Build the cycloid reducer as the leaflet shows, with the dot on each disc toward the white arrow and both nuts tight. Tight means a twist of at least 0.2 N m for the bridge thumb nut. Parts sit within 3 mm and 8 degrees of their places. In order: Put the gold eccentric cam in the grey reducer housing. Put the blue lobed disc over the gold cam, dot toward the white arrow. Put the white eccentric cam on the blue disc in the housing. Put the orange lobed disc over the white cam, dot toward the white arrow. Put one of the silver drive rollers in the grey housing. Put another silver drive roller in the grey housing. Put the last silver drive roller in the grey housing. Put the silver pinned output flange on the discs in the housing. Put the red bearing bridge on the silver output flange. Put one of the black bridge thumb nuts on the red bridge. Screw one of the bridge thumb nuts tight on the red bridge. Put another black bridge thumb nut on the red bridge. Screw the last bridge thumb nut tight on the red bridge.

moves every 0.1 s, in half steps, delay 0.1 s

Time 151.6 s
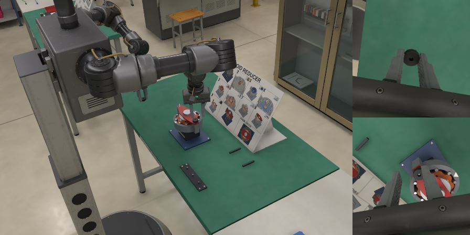C536 R496730567500600500400500496034e516635519 L427758652501600500579499562024e394654694

R532502438 L605444404501442502500e634482440
R516502469 L603444408498440501500e622478431
L599446410498440501500e613478424
L597448411500442500500e607468419
L598450408499446498500e601454413
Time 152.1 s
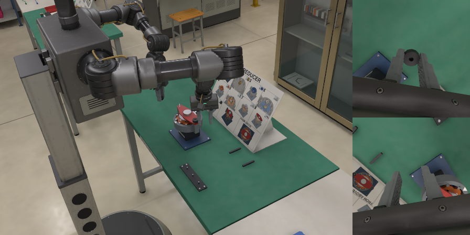C536 R501731556500600500400500495034e520634505 L453743628500600500539500592024e426649679

L597454411499452498500e589458412
R501500497 L587464420500460500500e570474419
L560486446500472500500
L530508472499486498500
L509514492499494498500
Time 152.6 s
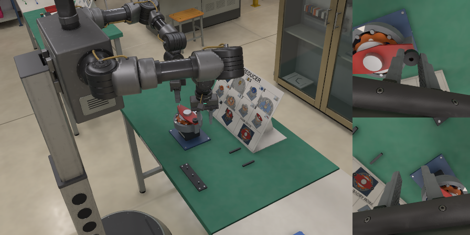C536 R502731556500600500400500496034e520634505 L473735610499600501505499600024e446641658

hold
hold
hold
hold
L500500500
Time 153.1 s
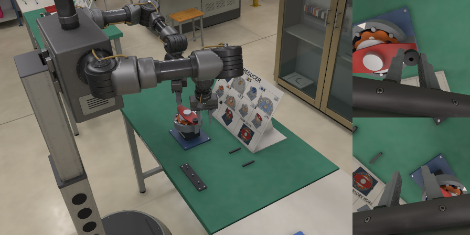C536 R501731556500600500400500495034e520634505 L474737609500600500504500600024e446643657

hold
L498504501
L500508500
L500510500
L500510500
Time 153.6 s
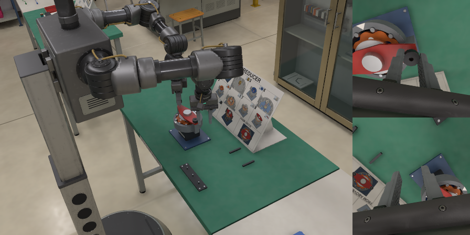C536 R501731556500600500400500496034e520634505 L474738609500600500504500600024e446644657

L500508500
hold
L501502502
hold
L498500501
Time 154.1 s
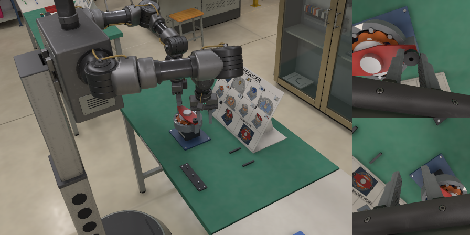C536 R501731556500600500400500496034e520634505 L474739610500600500504500600024e446645657

hold
L497500499
hold
L499502498
L500504500
L500506500
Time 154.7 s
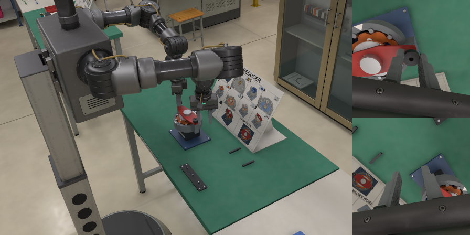C536 R501731556500600500400500496034e520634505 L474740609500600500504500600024e446645657

L500508500
hold
hold
L500502500500546500500
L500502500500592500500e507478496
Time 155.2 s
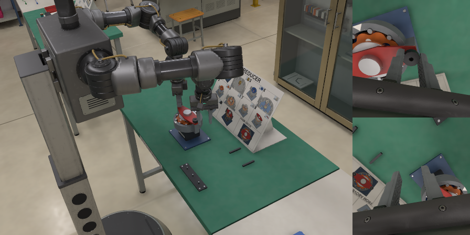C536 R501731556500600500400500496034e520634505 L474741609500600500506500600024e446646657

L500502500500616500500
L500502500500618500500
L500502500500616500500
L500502500502616499500e512472485
L500502500502618499500
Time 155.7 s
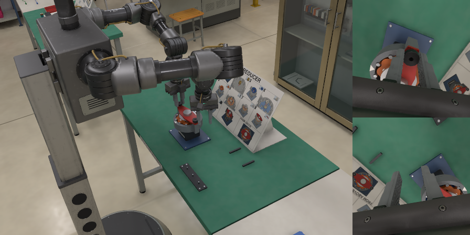C536 R501731556500600500400500496034e520634505 L474741609500600500587500549024e448641655

L500502500500618500500
L500502500500618500500e507476489
L500502500500616500500
L500502500500618500500
L500502500499616498500e504492495
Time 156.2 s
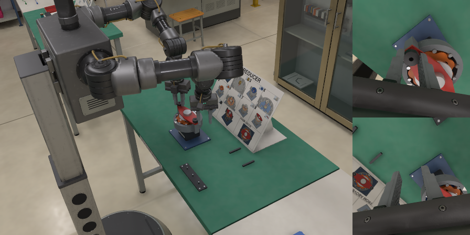C536 R501730556500600500400500496034e520634505 L474741610500600500587500450024e450634652

L502502499499618498500e500502500
L502502499499618498500e499506503
L502502499499618498500e498506501
Re498500501 L501502497500616500500e498504501
L499502498500618500500
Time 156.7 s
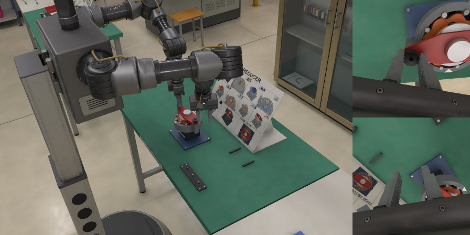C536 R501730556500600500400500495034e520634505 L474741609500600500502500400024e451632651

Re498500501 L499502498500618500500e500502500
L499502498500616500500
L499502498500616500500
L499502498500618500500
L499502498500616500500
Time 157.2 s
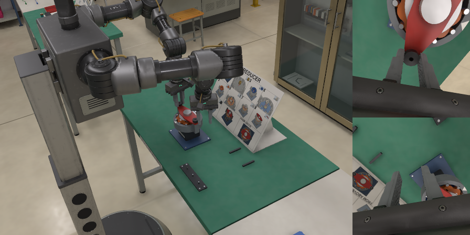C536 R501731556500600500400500496034e520634505 L474741610500600500415500447024e452631650

L499502498500618500500
L499502498500618500500
L499502498500618500500
L499502498500610500500e489538528
L499502498500572500500
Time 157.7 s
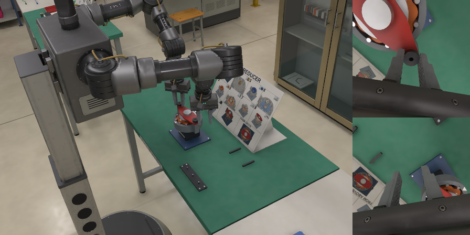C536 R501731556500600500400500496034e520634505 L474741610500600500411500545024e453625645

L499502498498530501500
hold
hold
hold
L500500500500500500500
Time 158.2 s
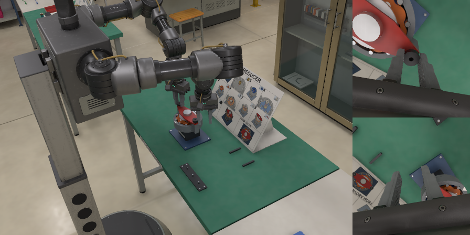C536 R501731556500600500400500496034e520634505 L474741610500600501423500564024e452630649

hold
hold
hold
L500500500500500500514
L500500500500500500509
hold
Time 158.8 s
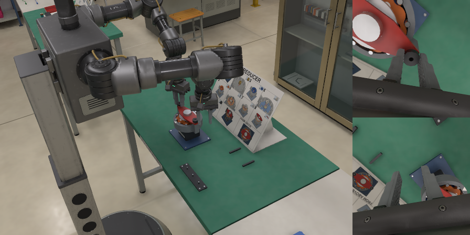C536 R501731556500600500400500496034e520634505 L474741609500600501423500564028e452630649

hold
L500500500500480500500
L500500500498436501500
L500500500498398501500
L500502500500382500500
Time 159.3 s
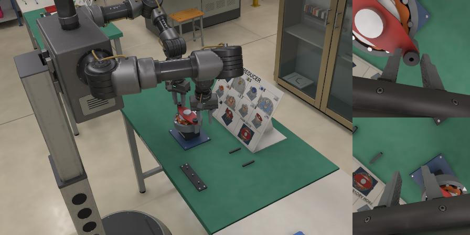C536 R501731556500600500400500496034e520634505 L474741609500600500413500549033e451632650

L500502500500380500500
L500500500500378500500
L500498500500378500500
L500500500502378499500e492522510
L500500500502376499500
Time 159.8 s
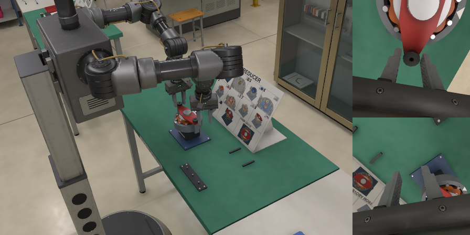C536 R501731556500600500400500496034e520634505 L474741609499600500415499448033e448640655

L500500500500378500500
L500500500500376500500
L500502500500378500500
L500500500500378500500e493520504
L498500501500378500500e500500500
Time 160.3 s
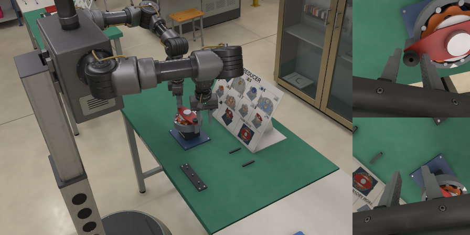C536 R501731556500600500400500496034e520634505 L474741610500600500516500401033e446647657

L498500501500378500500
L499500498500378500500e502494499
L499500498500378500500e504494495
L500500500500378500500e504494495
L500500500500378500500e500500500
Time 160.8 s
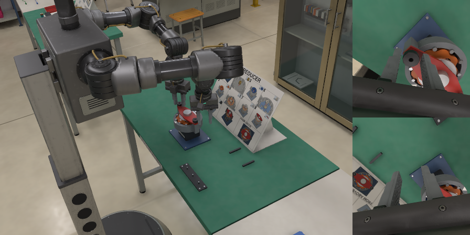C536 R501730556500600500400500496034e520633505 L474741610500600500591500458033e446646657

L500498500500378500500e498504501
L500498500500378500500e500500500
L500500500498378501500e500502500
L500500500498378501500e502498499
L500500500500378500500e500500500
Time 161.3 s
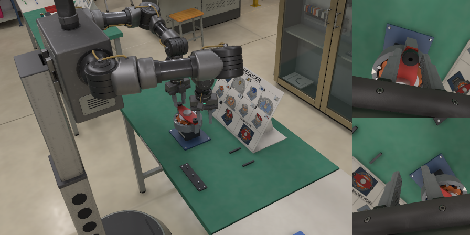C536 R501731556500600500400500496034e520634505 L474741610500600500580500560033e446647657

L500500500500392500500
L499500498500430500500
L498500501500466500467
L500500500500488500500
hold
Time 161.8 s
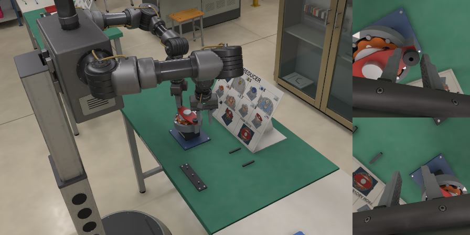C536 R501731556500600500400500496034e520634505 L474741610500600500517500599032e445648657

hold
hold
hold
L500500500500518500500
L500500500500560500500e507482496
L500500500500596500500
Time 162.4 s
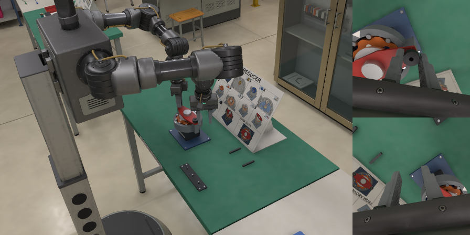C536 R501731556500600500400500496034e520634505 L474741609500600500520500598026e445648657

L500500500500614500500
L500500500500618500500
L500500500500618500500e509470492
L501500502502618499500
L501500502502618499500
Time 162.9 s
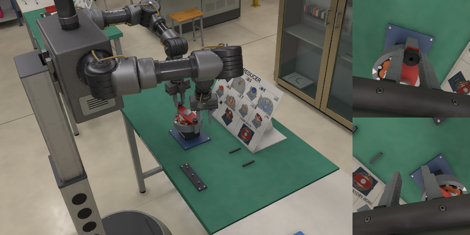C536 R501730556500600500400500496034e520634505 L474741609500600500591500541026e448642655

L501500502500616500500
L501500502500616500500e510472486
L501500502502616499500
L501500502502616499500
L501500502500616500500
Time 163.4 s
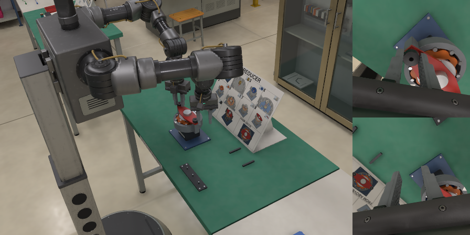C536 R501731556500600500400500496034e520634505 L474741609500600500582500443026e450635652

Re498500501 L501500502500618500500e502490496
L501500502499618498500
L501500502499616498500e499502503
L503500501500616500500
L502500499500618500500
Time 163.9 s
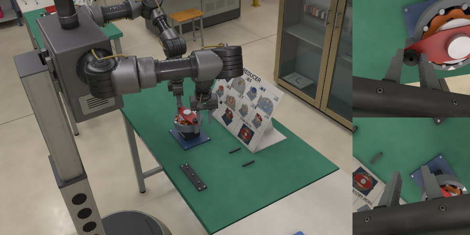C536 R501731556500600500400500495034e520634505 L474741610500600500494500400026e451633651

L502500499499618498500
L502500499499618498500
L502500499500616500500
L500500500500618500500
L500500500500618500500
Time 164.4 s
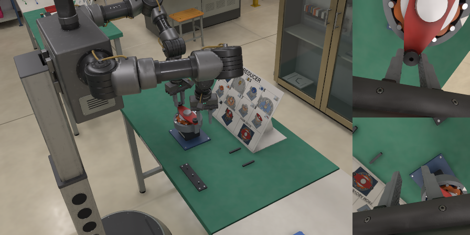C536 R501731556500600500400500496034e520634505 L474741610500600500411500454026e453628647

L500500500500618500500
L500500500500616500500
L500500500500616500500e483550541
L500500500500600500500
L500500500498558501500
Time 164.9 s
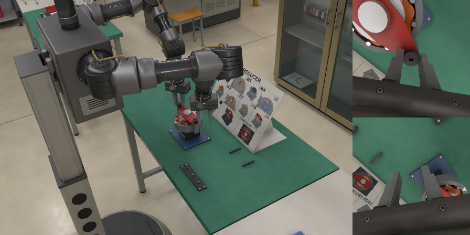C536 R501731556500600500400500495034e520634505 L474741610500600501415500553026e453627646

hold
hold
hold
L500500500500500500515
L500500500499500498508
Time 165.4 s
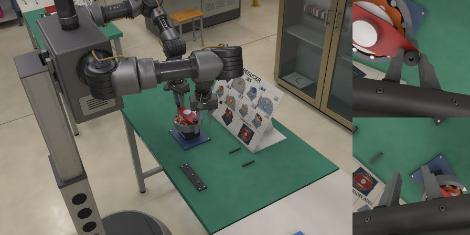C536 R501731556500600500400500496034e520634505 L474741610500600500431499573026e452630649

hold
hold
hold
hold
L500500500500496500500
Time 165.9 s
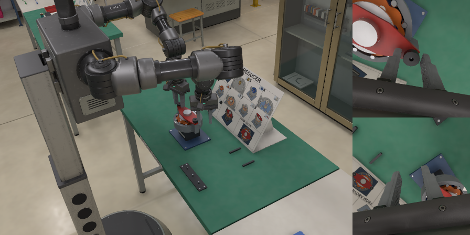C536 R501731556500600500400500496034e520634505 L474741610500600500431500573034e452630649

L500500500500460500500
L500500500500416500500
L500500500500388500500
L498500501500378500500
L498500501500378500500
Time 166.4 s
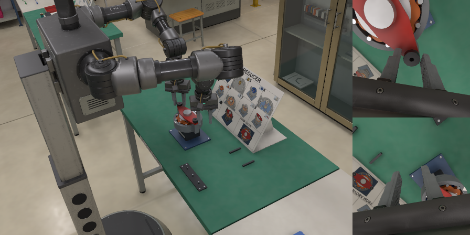C536 R501731556500600500400500496034e520634505 L474741610500600500402500522034e451633651

L498500501500378500500
L500500500500378500500
L500500500500376500500
L500500500500378500500
L500500500500380500500
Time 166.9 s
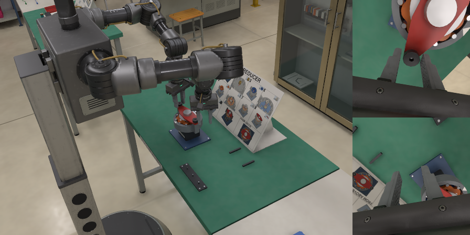C536 R501731556500600500400500496034e520634505 L474741610500600500435500424034e448641655

L500500500500378500500e493518507
L500500500500376500500
L500500500500378500500
L500500500500378500500e498506501
L500500500500378500500
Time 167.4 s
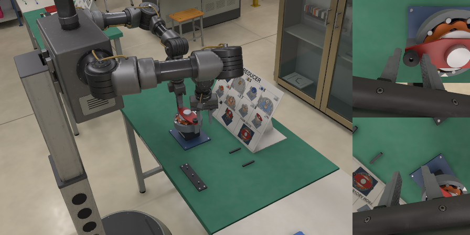C536 R501731556500600500400500496034e520634505 L474741610500600500535500406034e446647657

L500500500500378500500e502494499
L497500499500378500500e500498500
L500498500500378500500e502496499
L499500498500376500500e500500500
L500500500500378500500e500502500
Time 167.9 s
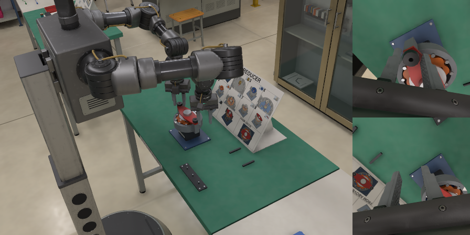C536 R501731556500600500400500496034e520634505 L474741610500600500599500486034e446647657

L500500500500376500500e502494499
L500500500498376501500
L500498500500376500500e500498500
L498500501500380500500e500498500
L500500500500410500500
